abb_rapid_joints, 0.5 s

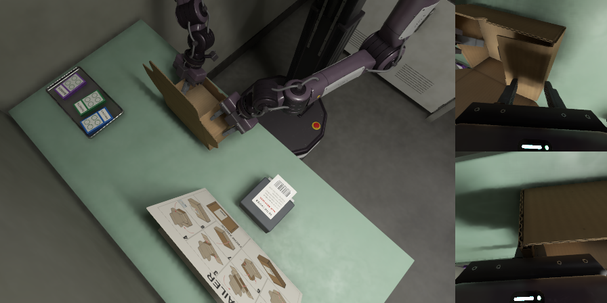R joints 48 45 -96 93 -18 -47 109, 494 -182 25, 53 -2 -85, 4 100 0, 9. L joints -1 3 -14 94 -33 -56 53, 503 30 87, 42 -39 -82, 3 91 -41, 52. Torso joints 866. Base. Camera 760 314 902, -24 -24 -94, -72 70 1
T_ROB_R: MoveAbsJ [48.5,45.5,-96.4,93.3,-17.6,-46.6,109.3], vmax, fine, tool0;
T_ROB_R: g_MoveTo 8.8;
T_ROB_L: MoveAbsJ [-0.6,3.2,-14.3,93.7,-33.3,-55.5,53.0], vmax, fine, tool0;
T_ROB_L: g_MoveTo 51.9;
Set_torso [866.2];
Set_base [0.0,0.0,0.0];

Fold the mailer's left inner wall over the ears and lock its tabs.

T_ROB_R: MoveAbsJ [48.3,45.1,-98.5,92.8,-12.9,-46.7,107.5], vmax, fine, tool0;
T_ROB_R: g_MoveTo 0.0;
T_ROB_L: MoveAbsJ [9.8,15.6,-46.4,92.4,2.8,-62.9,47.0], vmax, fine, tool0;
T_ROB_L: g_MoveTo 46.9;
